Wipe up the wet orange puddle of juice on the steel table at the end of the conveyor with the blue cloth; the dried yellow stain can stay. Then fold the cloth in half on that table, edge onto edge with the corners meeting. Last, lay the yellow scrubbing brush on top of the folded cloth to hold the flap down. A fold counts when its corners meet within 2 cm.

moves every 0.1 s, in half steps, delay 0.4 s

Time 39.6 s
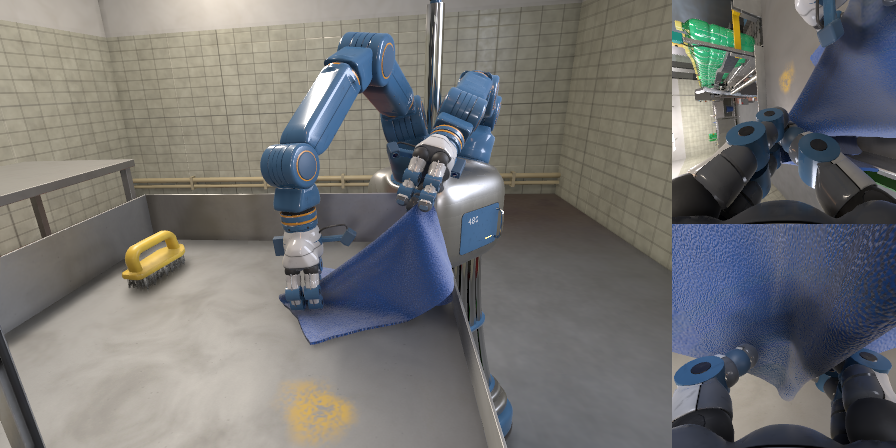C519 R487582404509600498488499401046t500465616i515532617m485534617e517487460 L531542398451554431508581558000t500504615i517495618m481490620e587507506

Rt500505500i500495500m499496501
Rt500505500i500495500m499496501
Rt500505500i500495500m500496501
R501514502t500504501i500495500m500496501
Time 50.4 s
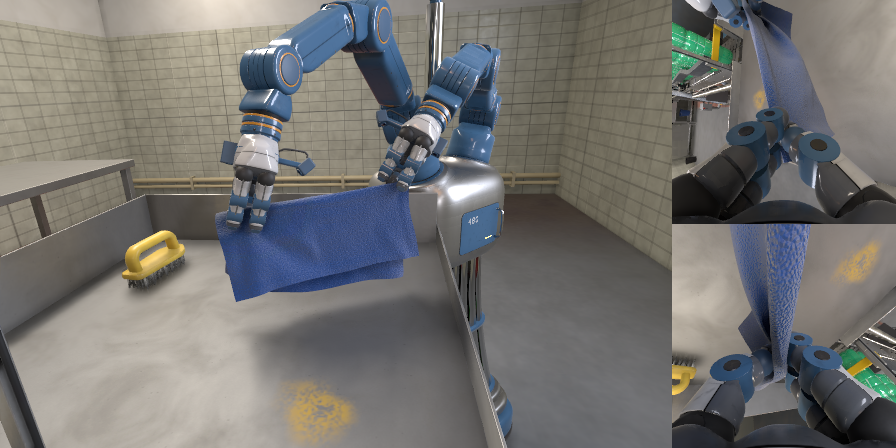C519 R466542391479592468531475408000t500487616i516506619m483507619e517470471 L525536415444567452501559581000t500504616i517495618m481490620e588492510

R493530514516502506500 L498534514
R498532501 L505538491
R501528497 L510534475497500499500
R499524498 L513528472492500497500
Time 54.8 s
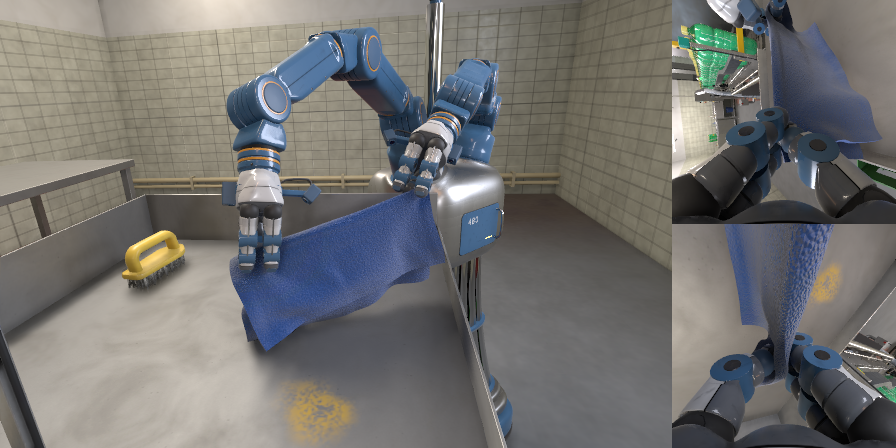C519 R473553376498590456529458414000t500487616i516507619m483507619e511484465 L530537400451554432509581558000t500503615i517495618m480490620e587500508

hold
hold
hold
hold
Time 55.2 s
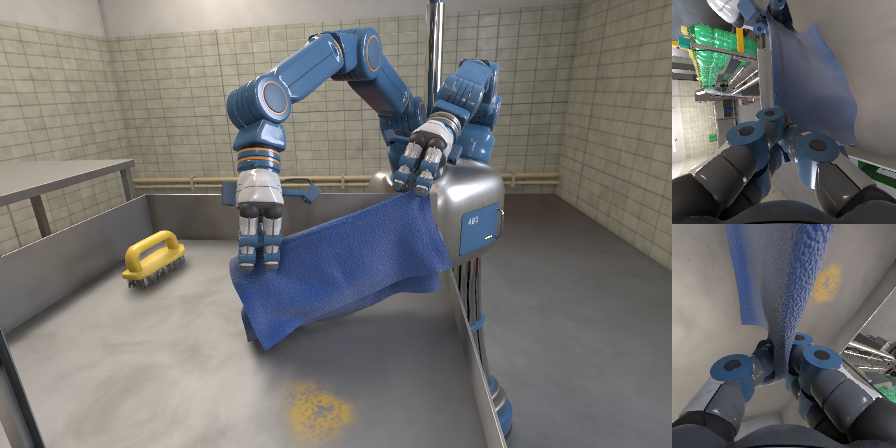C519 R473553376498590456529458414000t500487616i516507619m483507619e511484465 L530537400451554432509581558000t500503615i517495618m480490620e587500508

hold
hold
hold
hold
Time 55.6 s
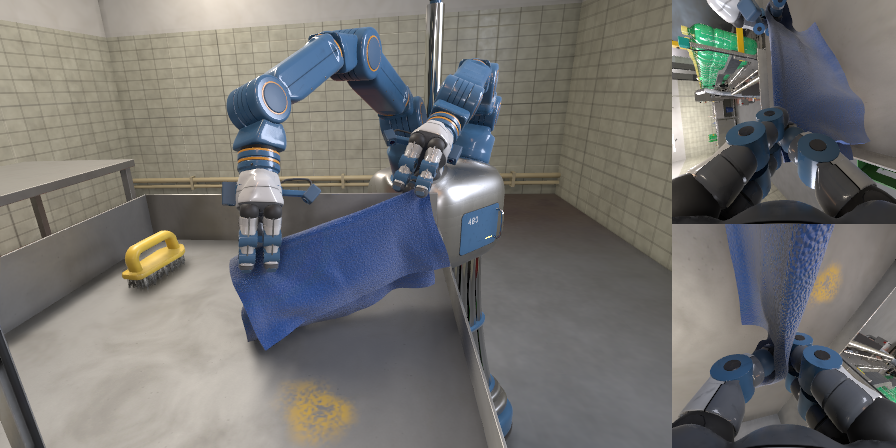C519 R473553376498590456529458414000t500487616i516507619m483507619e511484465 L530537400451554432509581558000t500503615i517495618m480490620e587500508

hold
hold
hold
hold
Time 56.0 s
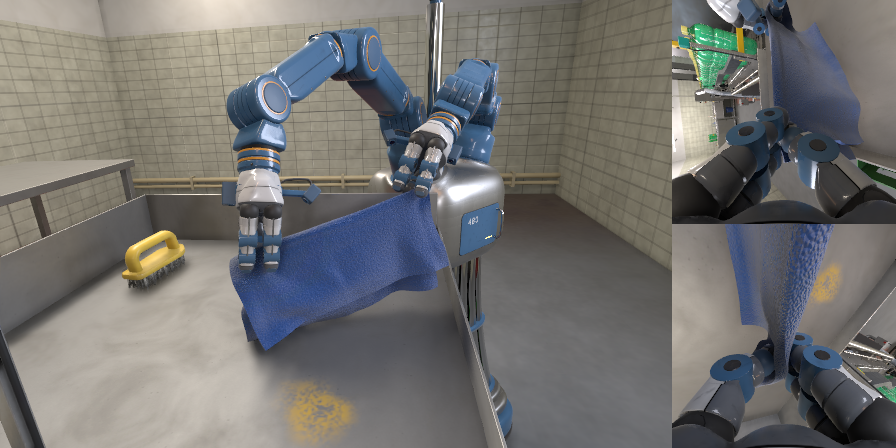C519 R473553376498590456529458414000t500487616i516507619m483507619e511484465 L530537400451554432509581558000t500503615i517495618m480490620e587500508

hold
hold
hold
hold
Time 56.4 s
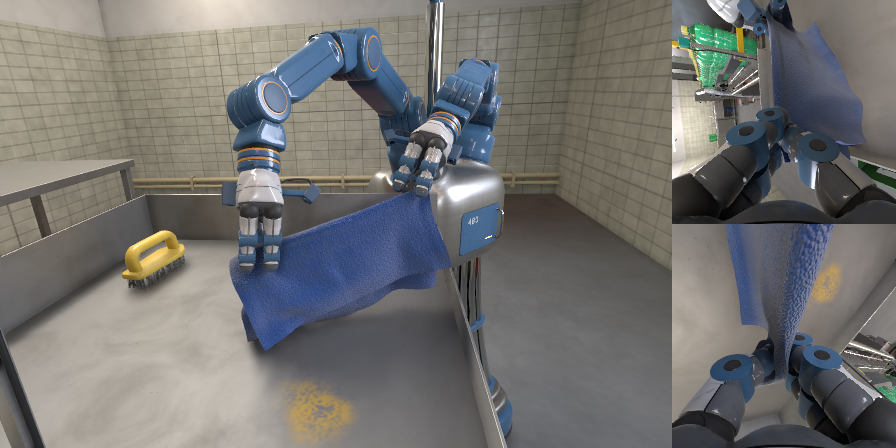C519 R473553376498590456529458414000t500487616i516507619m483507619e511484465 L530537400451554432509581558000t500503615i517495618m480490620e587500508

hold
hold
hold
hold
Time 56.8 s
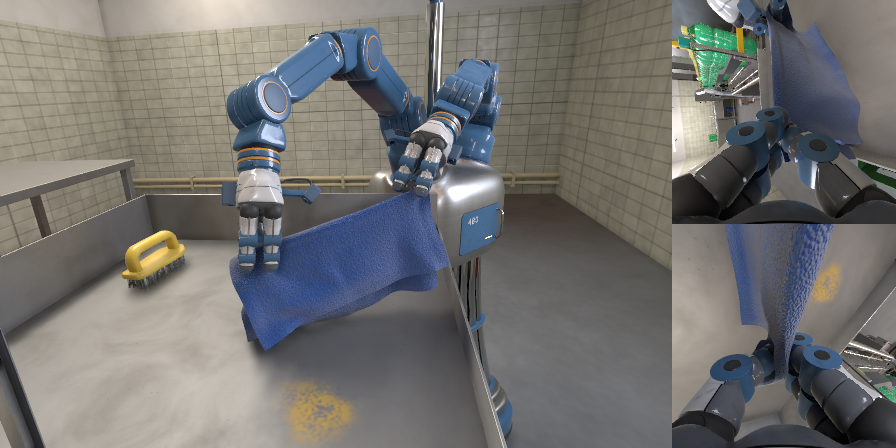C519 R473553376498590456529458414000t500487616i516507619m483507619e511484465 L530537400451554432509581558000t500503615i517495618m480490620e587500508

hold
hold
hold
hold
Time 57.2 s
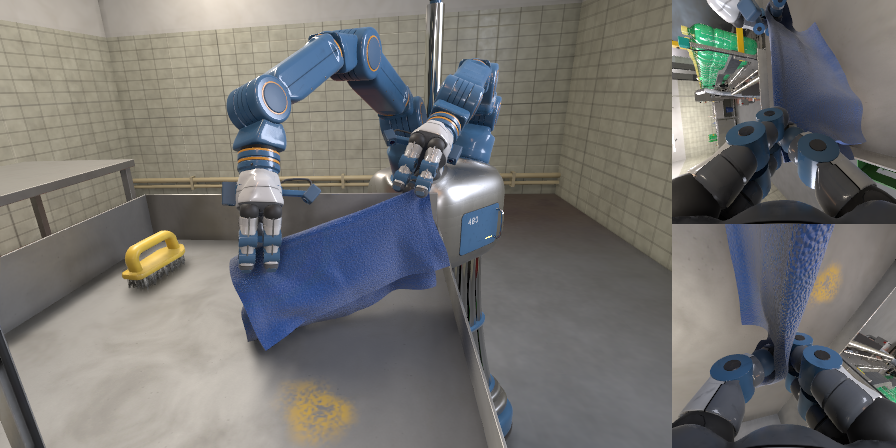C519 R473553376498590456529458414000t500487616i516507619m483507619e511484465 L530537400451554432509581558000t500503615i517495618m480490620e587500508

hold
hold
hold
R496480495497504508500 L502500499
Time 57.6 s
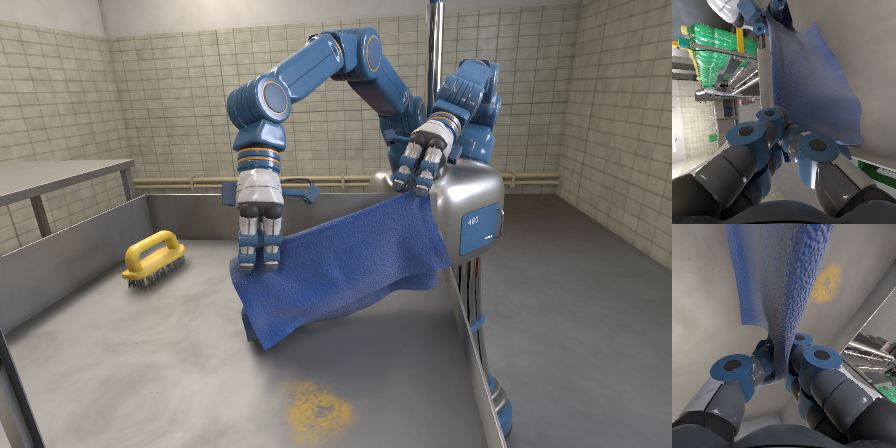C519 R473553376498590456529458414000t500487616i516507619m483507619e511484465 L530537400451554432509581558000t500503615i517495618m480490620e587500508

R494460492494508516500
R496452491493510519500 L504500498
R495458494493508519500 L503502501
R489490514495506513500 L498518514505500502500
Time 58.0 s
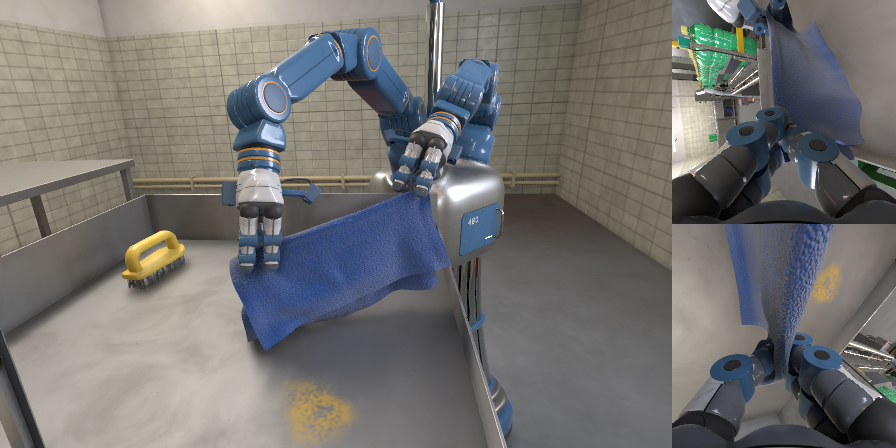C519 R473553376497590456529458414000t500487616i516507619m483507619e511484465 L530537400451554432509581558000t500503615i517495618m480490620e587500508

R483520539 L490532531511500504500
R477528559 L484532554516498506500
R473524570 L478524570521498508500
R477518564 L480516565520500506500
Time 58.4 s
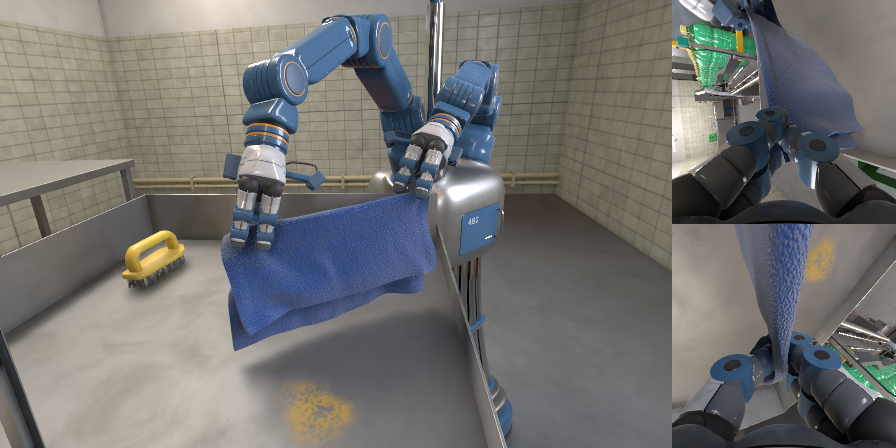C519 R472544374484586452529458414000t500487616i516507619m483507619e516478466 L530537400451554432509581558000t500503615i517495618m480490620e587501508

R482512551 L485512552515500504500
R485510543501500502500 L489510543512500503500
R486508540 L489508538511500504500
R492504526 L494504525
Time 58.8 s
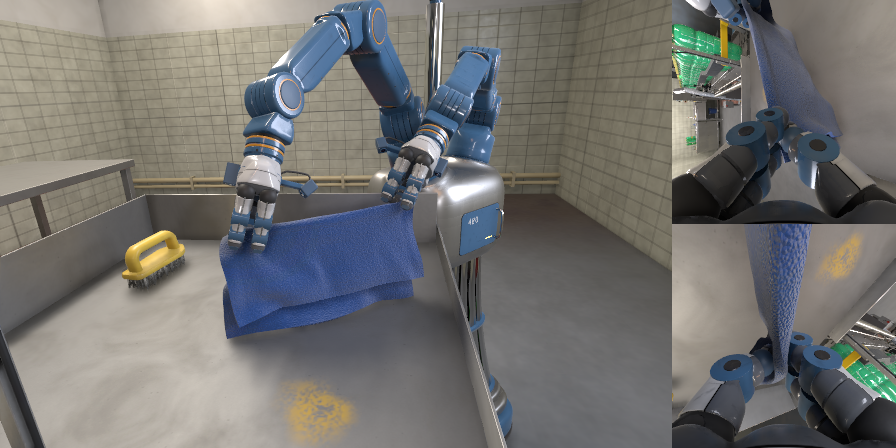C519 R467549387481585452529458414000t500487616i516507619m483507619e514471472 L526544412448561439505572569000t500503615i517495618m480490620e588491510

R495502509 L498500510
R497500499500500500500 L501500502502500499500
R499500498
L503500501
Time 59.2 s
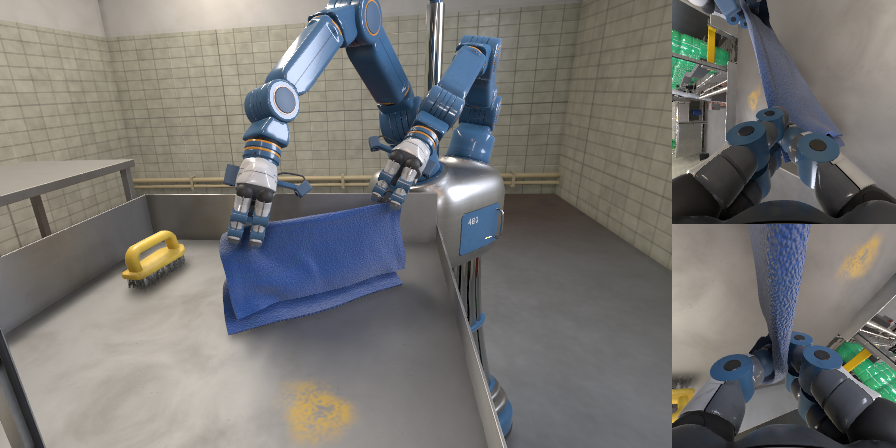C519 R464551396481585452529458414000t500487616i516507619m483507619e512467478 L523546421446564445503567574000t500503615i517495618m480490620e589485513

hold
hold
hold
hold
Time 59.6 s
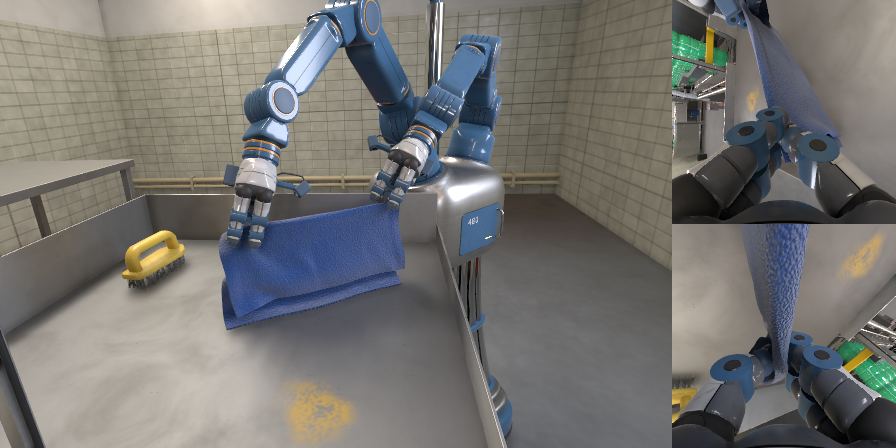C519 R464552397481585452529458414000t500487616i516507619m483507619e512466479 L522546421446564445503566575000t500503615i517495618m480490620e589484514

hold
hold
hold
hold
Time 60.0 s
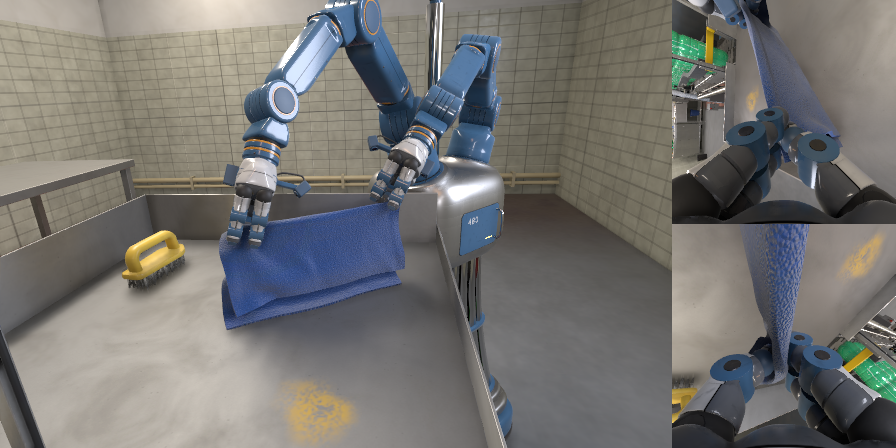C519 R464552397480585452529458414000t500487616i516507619m483507619e512466479 L522546421446564445503566575000t500503615i517495618m480490620e589485513

hold
hold
hold
hold
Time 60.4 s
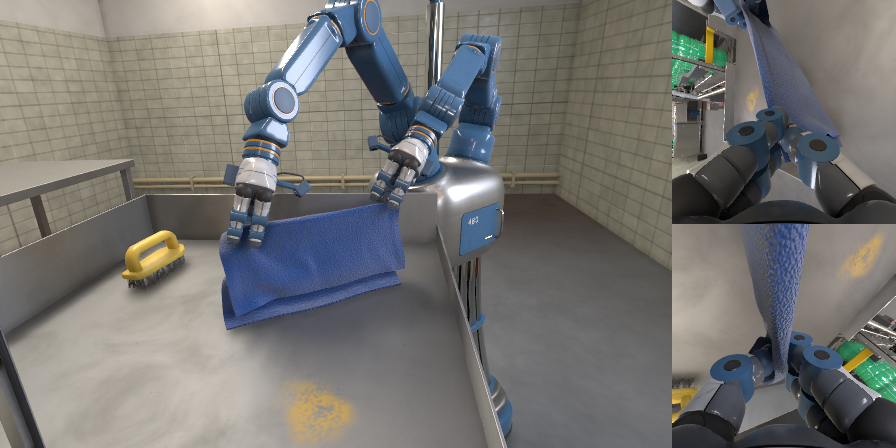C519 R464551397480585452529458414000t500487616i516507619m483507619e512466479 L522546421446564445503566575000t500503615i517495618m480490620e589485513

R498512496501500502500 L501514497502500499500
R496524491504500503500 L499526494503500501500
R494524487 L497528488503500501500
R495518485501500502500 L497520484503500501500
